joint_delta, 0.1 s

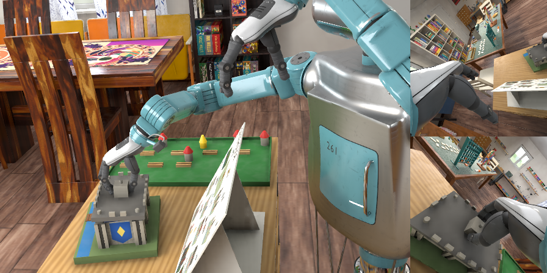R joints 74 48 -61 100 38 -87 66, 605 -301 129, 7 -3 -100, 92 -38 7, 31, tips 15 22 124, 22 68 125, 4 69 125. L joints 132 24 -64 94 88 -115 69, 434 99 474, 0 0 -100, -100 0 0, 96, tips 15 12 123, 21 -106 124, 4 -106 125. Torso joints 280. Base. Camera 859 812 734, -38 -84 -40, -89 44 -8

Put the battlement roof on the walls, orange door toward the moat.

R496499496501491501502485t501513498i500493498m501496499 B500500500
